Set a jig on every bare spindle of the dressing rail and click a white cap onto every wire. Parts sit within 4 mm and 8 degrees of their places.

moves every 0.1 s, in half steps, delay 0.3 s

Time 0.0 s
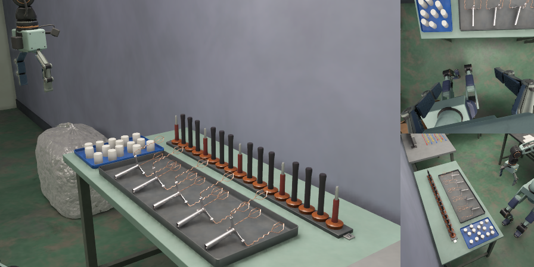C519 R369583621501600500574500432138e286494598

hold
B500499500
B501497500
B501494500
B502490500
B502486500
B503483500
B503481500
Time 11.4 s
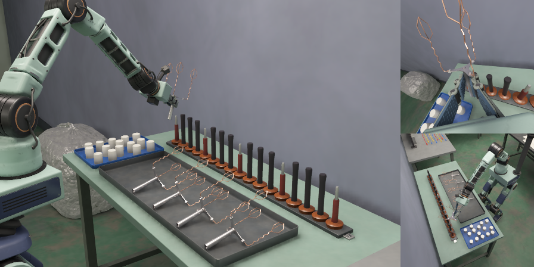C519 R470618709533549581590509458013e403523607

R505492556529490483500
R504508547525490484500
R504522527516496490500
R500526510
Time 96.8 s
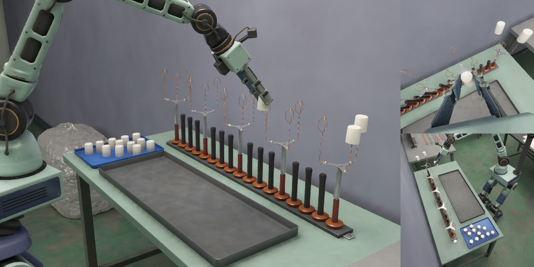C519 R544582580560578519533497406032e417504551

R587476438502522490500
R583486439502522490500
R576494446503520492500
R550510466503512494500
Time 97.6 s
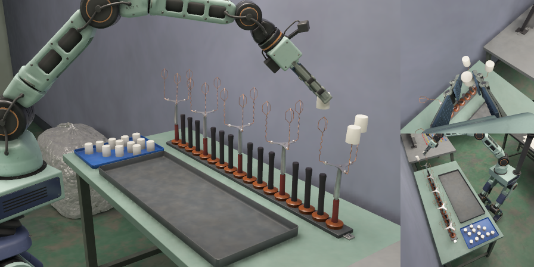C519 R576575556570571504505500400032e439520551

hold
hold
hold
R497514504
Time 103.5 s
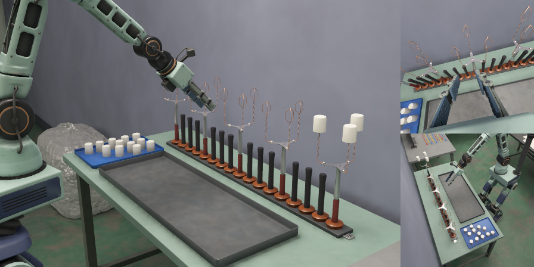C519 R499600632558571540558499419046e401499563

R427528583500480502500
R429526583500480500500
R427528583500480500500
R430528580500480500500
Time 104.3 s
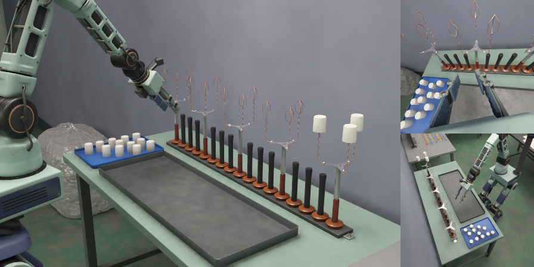C519 R468613669543571556580499440046e399503579

R430528580500490500500
R432528578
R428532581
R432534580500504500500
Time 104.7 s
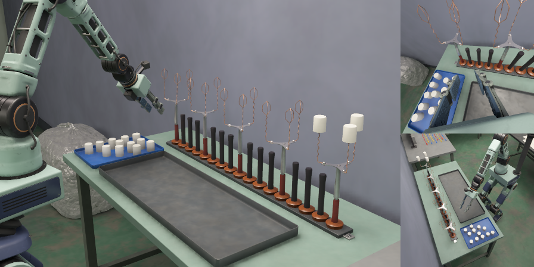C519 R452619687535571561587499450046e396508590

R432536578500508500500
R432538578502508500500
R435542576502506498500
R437550573500504498500
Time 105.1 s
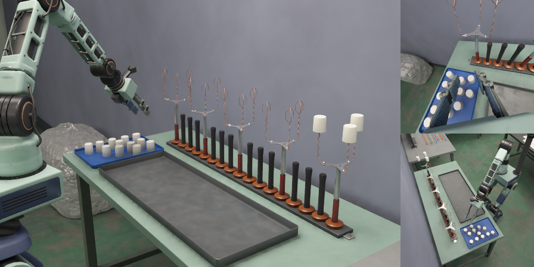C519 R438626705535571561587500450046e383517606

R440562565
R455568551502498500500
R477558529
R494540509
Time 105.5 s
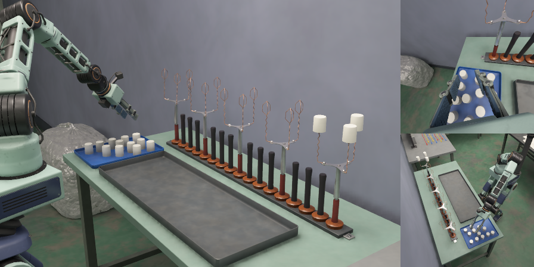C519 R423635722538571559585500447046e363533619

R500518500
hold
hold
hold
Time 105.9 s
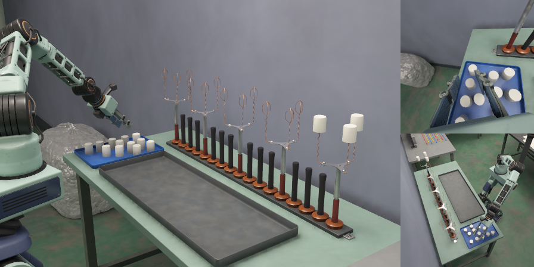C519 R416647730537571560585500447046e359545626

hold
R502512500
R502526500
R502540502
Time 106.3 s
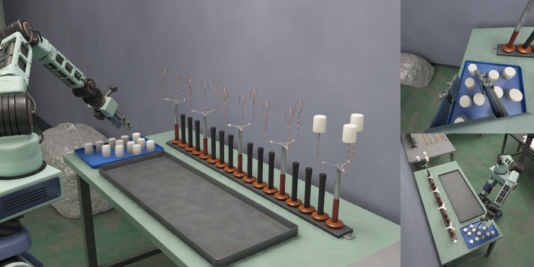C519 R416648730537571560585500447046e359545626

R500542500
R500536498
R500528500
R500522500
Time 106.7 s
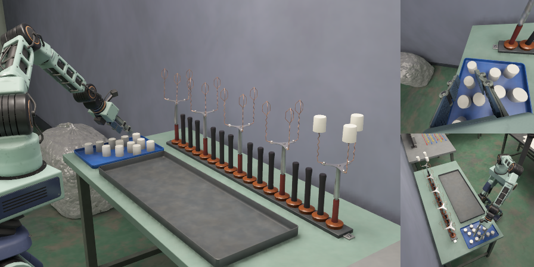C519 R417654730537571560585500447046e360548627

R500518500
R500510500
hold
hold
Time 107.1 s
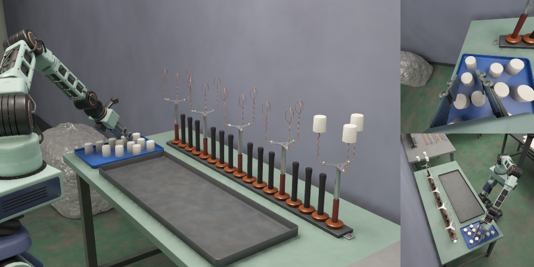C519 R417660730537571560585500447046e360553629

R500500500500500500460
R500500500500500500460
R500500500500500500460
R500500500500500500461
hold
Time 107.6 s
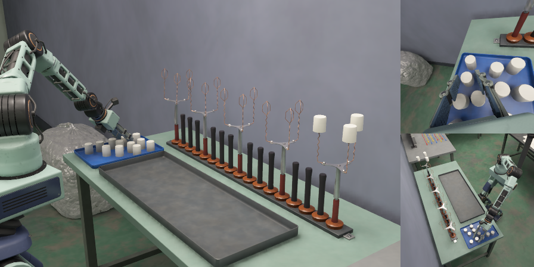C519 R417661730537571560585500447043e360554630

hold
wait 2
R500480500
R500456500
R505428495
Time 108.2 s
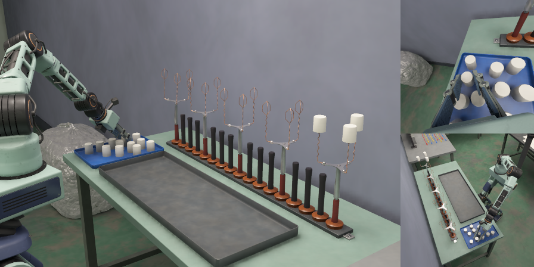C519 R417661730537571560585500447032e360554630

R513408486
R528404468498496500500
R544414453498494500500
R552424444500490500500
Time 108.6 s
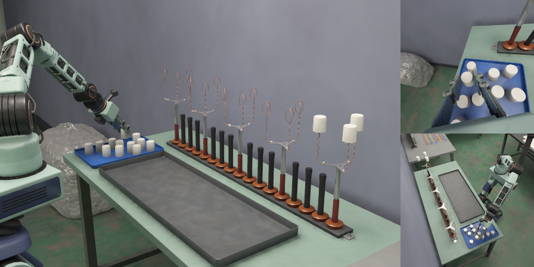C519 R417650729537571560585500447032e360547627

R555430440500488500500
R557432437500488500500
R558438435500490502500
R560440433
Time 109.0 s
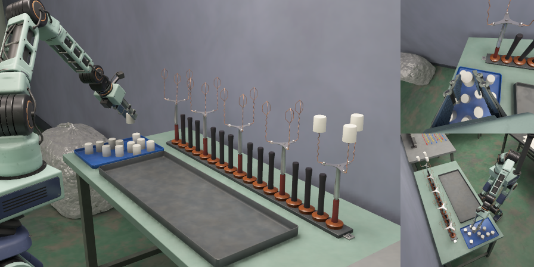C519 R427631718534570562588500452032e371528617

R562442431
R562446431498504500500
R566448430500508500500
R564450430500512500500
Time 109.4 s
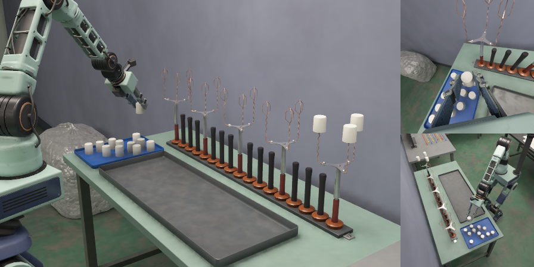C519 R440617703530571564590500457032e389513600

R566450430500516500500
R569450428498518500500
R571452429498518500500
R570456431500518502500
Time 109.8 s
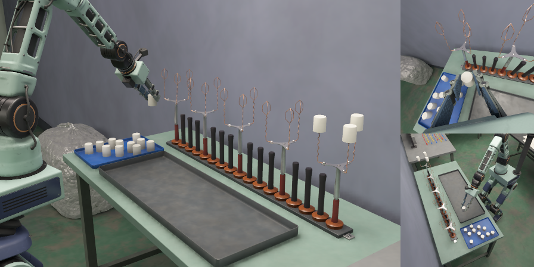C519 R454606687535570562587500451032e395505585

R574458431500518500500
R576458432500518500500
R578460434500518500500
R578462434500518500500
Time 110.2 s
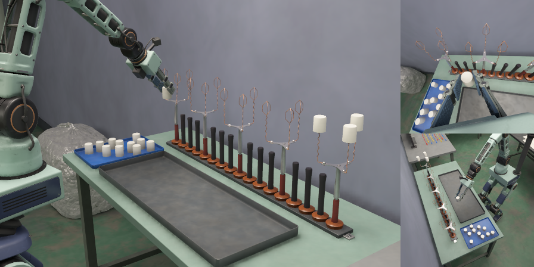C519 R469595671542571556580500440032e394500574

R582464435498518500500
R584466435498518498500
R586468435500520498500
R586472437500520500500
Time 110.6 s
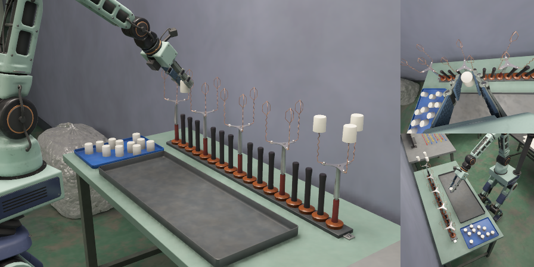C519 R486587656549571550571500430032e394498567

R587474440500518500500
R591476440500518498500
R593478441500518498500
R592482444500516500500
